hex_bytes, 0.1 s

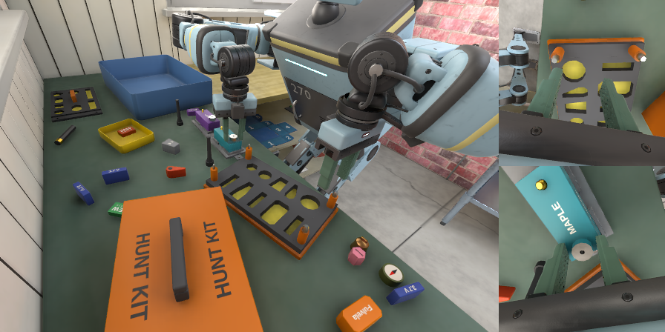R -22 359 594, -1 100 0, 96 1 27, 33. L 183 283 338, 1 100 0, -83 1 -56, 45. Base. Camera 419, 4 62 78, 100 -7 0

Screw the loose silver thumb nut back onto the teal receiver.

80480180180380057BB2480080080080080080096C800800800
